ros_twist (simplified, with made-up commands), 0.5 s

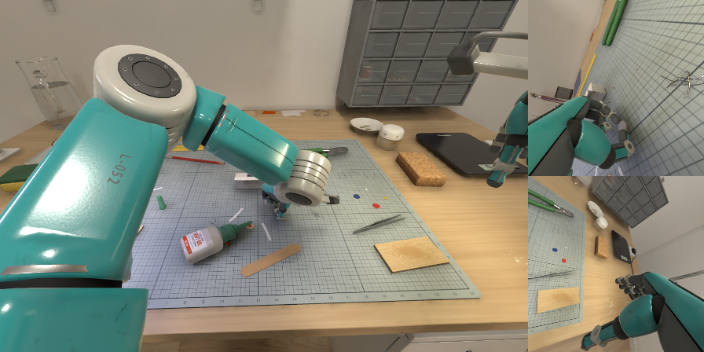R 429 19 208, 0 0 -100, 100 0 0, 63, tips 10 -8 81, 14 69 82, 3 70 83, -8 70 80, -19 69 68. L 384 261 5, -13 12 -98, -58 -82 -3, 4, tips 11 -19 72, 12 -39 72, 4 -28 47, -6 -27 42, -14 -26 38. Camera 138 61 326, 58 55 -59, 69 -73 0

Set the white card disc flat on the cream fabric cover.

right_twist: {linear: {x: 0.000, y: 0.000, z: 0.000}, angular: {x: 0.00, y: 0.00, z: 0.00}}
right_gripper: {position: 0.063}
right_thumb: {thumb_x: 0.000, thumb_y: 0.000, thumb_z: 0.000}
right_index: {index_x: 0.000, index_y: 0.000, index_z: 0.000}
right_middle: {middle_x: 0.000, middle_y: 0.000, middle_z: 0.000}
right_ring: {ring_x: 0.000, ring_y: 0.000, ring_z: 0.000}
right_little: {little_x: 0.000, little_y: 0.000, little_z: 0.000}
left_twist: {linear: {x: -0.001, y: 0.000, z: 0.039}, angular: {x: 0.00, y: 0.00, z: 0.00}}
left_gripper: {position: 0.000}
left_thumb: {thumb_x: 0.000, thumb_y: -0.002, thumb_z: -0.001}
left_index: {index_x: 0.000, index_y: 0.003, index_z: 0.001}
left_middle: {middle_x: 0.000, middle_y: 0.000, middle_z: -0.004}
left_ring: {ring_x: 0.000, ring_y: 0.000, ring_z: -0.003}
left_little: {little_x: 0.000, little_y: 0.000, little_z: -0.003}
